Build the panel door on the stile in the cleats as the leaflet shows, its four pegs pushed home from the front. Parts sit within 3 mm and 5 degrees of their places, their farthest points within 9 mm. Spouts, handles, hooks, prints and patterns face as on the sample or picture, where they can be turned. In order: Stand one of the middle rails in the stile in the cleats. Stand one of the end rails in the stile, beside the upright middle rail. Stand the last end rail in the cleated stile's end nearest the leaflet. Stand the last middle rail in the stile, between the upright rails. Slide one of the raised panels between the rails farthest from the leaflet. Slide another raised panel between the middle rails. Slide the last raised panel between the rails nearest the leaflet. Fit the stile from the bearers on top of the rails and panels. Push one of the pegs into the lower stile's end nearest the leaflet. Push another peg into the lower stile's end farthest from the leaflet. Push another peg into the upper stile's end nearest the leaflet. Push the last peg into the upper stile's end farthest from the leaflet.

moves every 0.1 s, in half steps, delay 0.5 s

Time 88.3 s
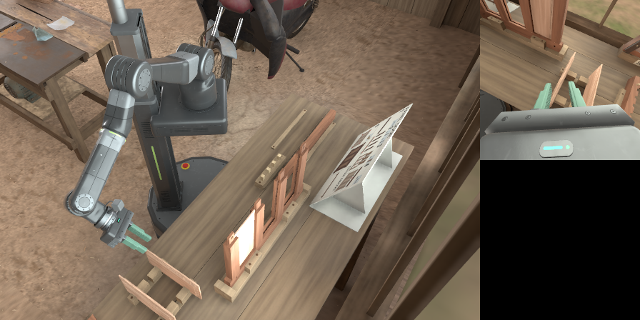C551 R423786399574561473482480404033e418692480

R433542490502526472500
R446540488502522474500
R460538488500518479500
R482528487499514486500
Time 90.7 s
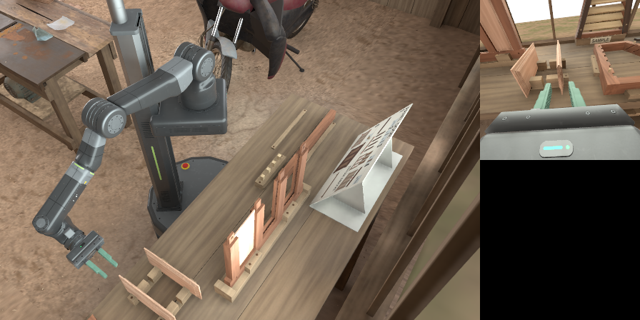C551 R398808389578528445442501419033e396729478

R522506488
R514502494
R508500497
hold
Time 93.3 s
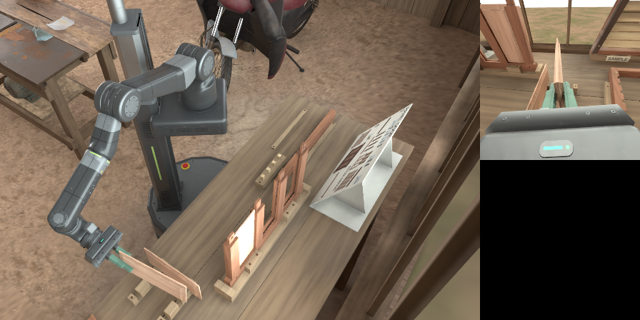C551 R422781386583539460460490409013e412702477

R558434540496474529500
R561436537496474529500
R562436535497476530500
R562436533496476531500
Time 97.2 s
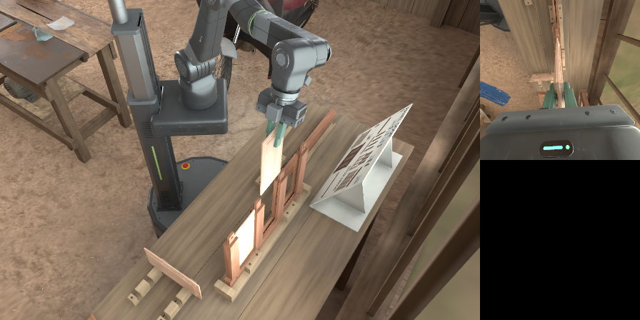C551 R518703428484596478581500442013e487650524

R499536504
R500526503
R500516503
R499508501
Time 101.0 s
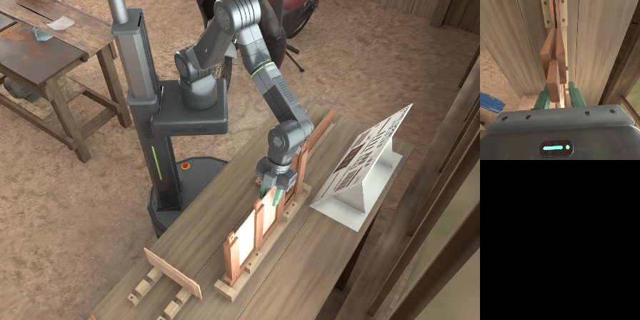C551 R517767428483596477582500442033e496660511

R474446520506510481500
R459466527509516473500
R453486530509518470500
R452500526510518468500
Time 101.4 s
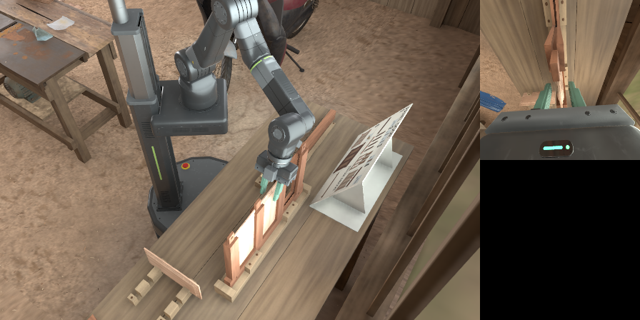C551 R518755428484596477582500442033e493657515

R450508522511520470500
R447514517511522470500
R444522511510522471500
R439526504510522471500
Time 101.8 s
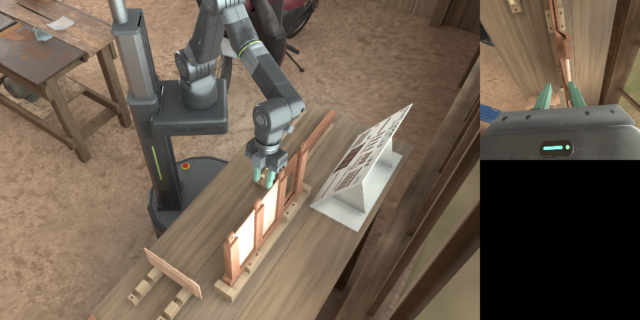C551 R510749433499599483575490434033e483650521

R435532497510522471500
R429538492510522471500
R424542485509524473500
R421544482509524473500
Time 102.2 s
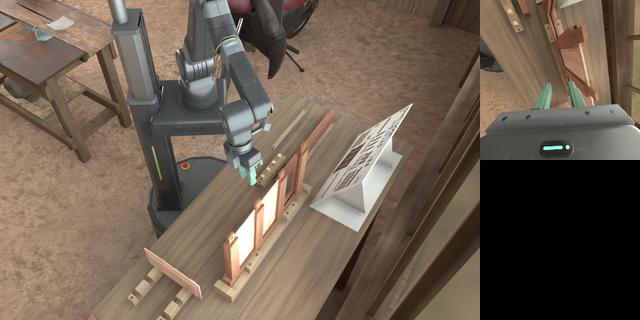C551 R499752436519598489560480423033e474648521

R418546480509524473500
R417548481507524471500
R417550484507524471500
R420548484506524473500
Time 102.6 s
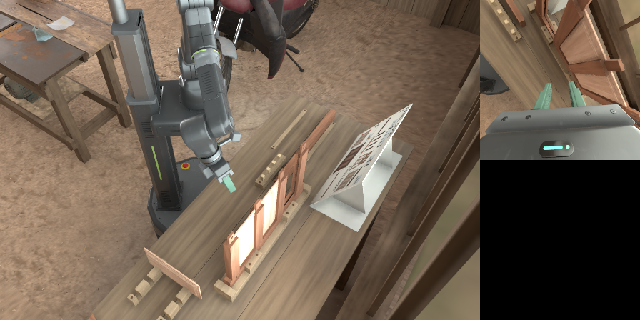C551 R484760434538592491541475412033e464650514

R423544484506524473500
R426542486504524471500
R429542486504524471500
R429542486504524471500
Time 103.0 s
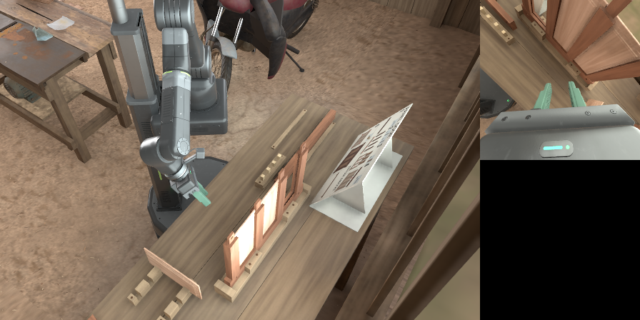C551 R466771429555583488519474405033e451657502

R430540485504524471500
R430538485504526471500
R430538485503526473500
R430538485503524473500
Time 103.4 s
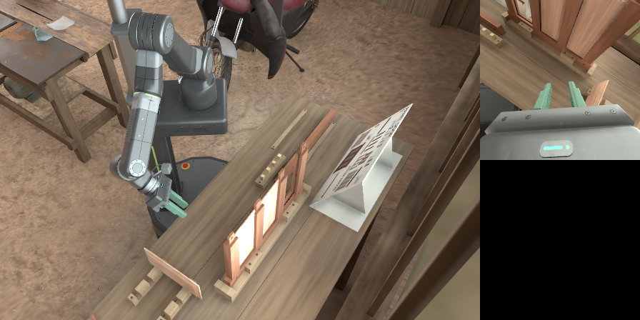C551 R450781426568570480496476403033e435668493

R429540486503524473500
R429540486502526472500
R429542486502526472500
R436542484500524473500
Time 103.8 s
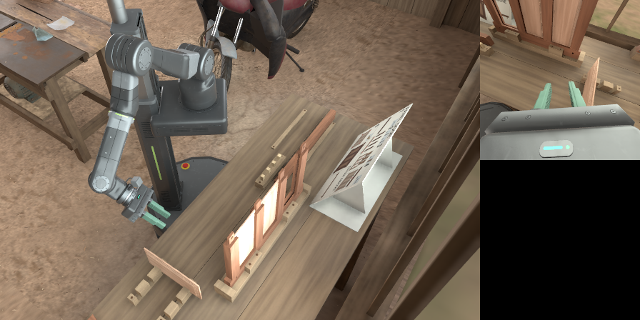C551 R432790421578554467471484406033e419680488

R447540484499522477500
R467532483499518483500
R489522485499510489500
R502512489500506494500
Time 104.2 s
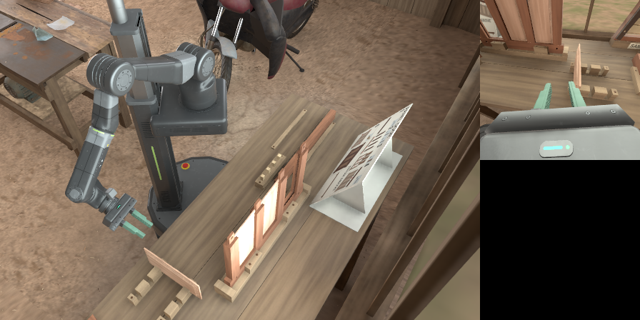C551 R416800418580537453452494412033e403696485

R508506494
R507500498
hold
hold
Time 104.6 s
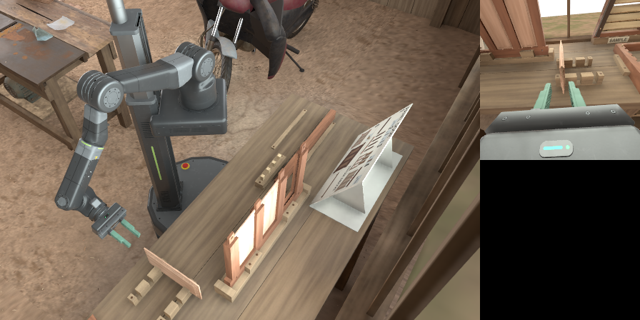C551 R410806415579528445443500418033e396708485

hold
hold
R504498501
hold
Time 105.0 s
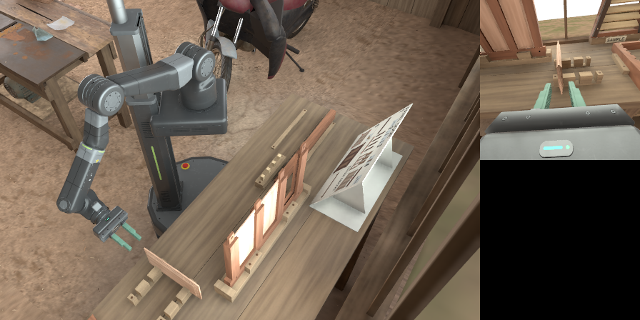C551 R411807413578528444442500419033e396709484

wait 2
R518506489
R537512477
R552518467
R558520461
R558520461
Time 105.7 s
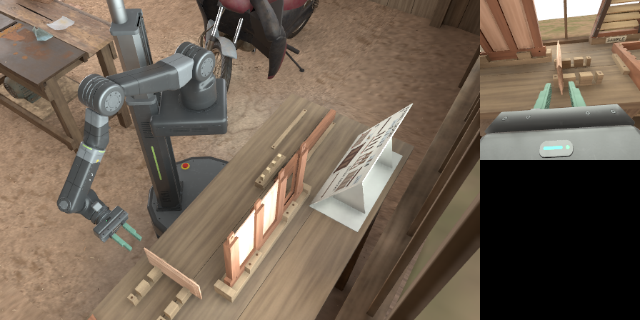C551 R411807413578528444442500419033e396709484

R551518465
R537512477
R522506488
R511502494
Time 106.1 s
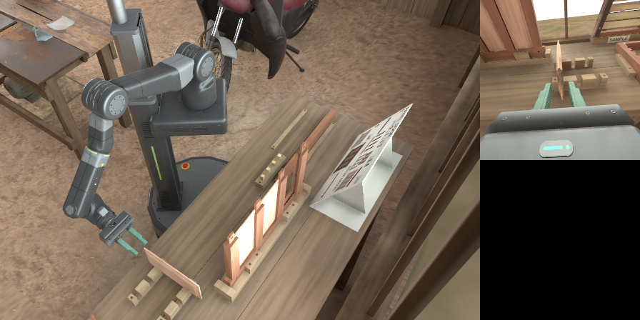C551 R419810408578528444442500419033e402712479

R508502497
hold
hold
hold
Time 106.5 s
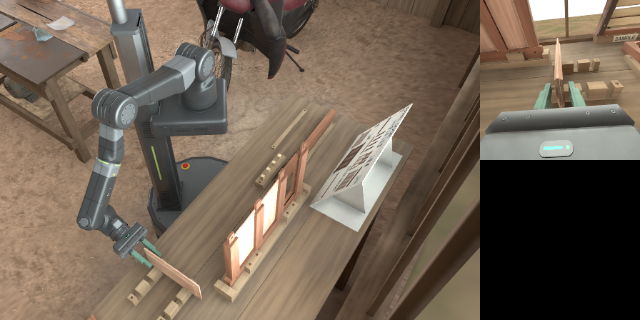C551 R429814401578528444442500419033e407715475

R501498501499500501466
hold
R501498501500500500500
hold
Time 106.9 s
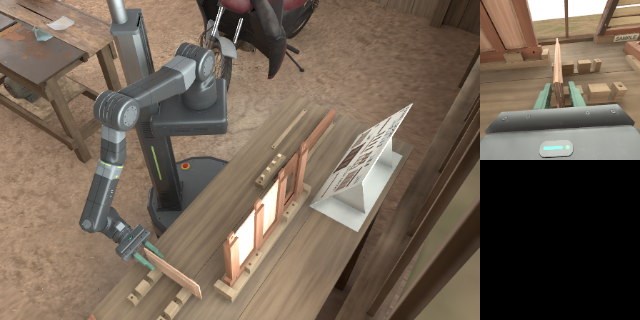C551 R430814400578528444442500419033e408715474

hold
hold
hold
hold
R501486501
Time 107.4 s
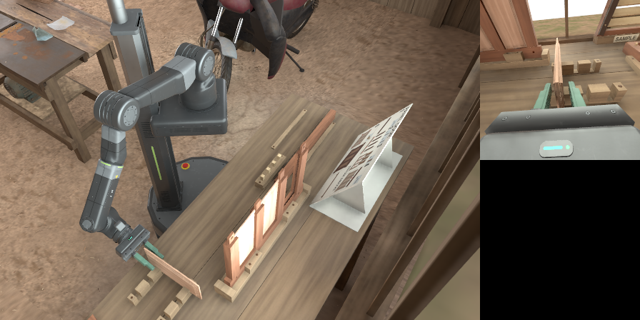C551 R430814400578528444442500419019e408715474

R501466501
R503446503
R503438503
R509428511499494504500
R521416522499486513500
R534412534500480521500
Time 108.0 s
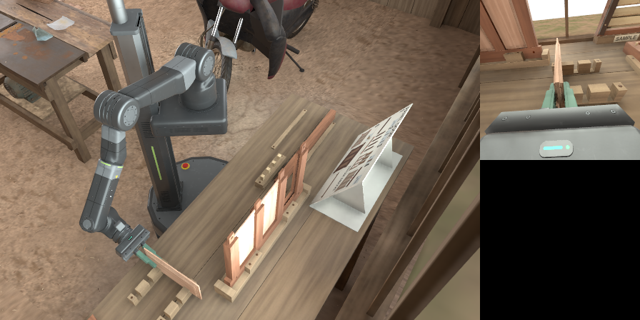C551 R430812400578528444442500419013e408713475

R540418542498476526500
R542426546497472527500
R543430548497472527500
R546434547498472528500
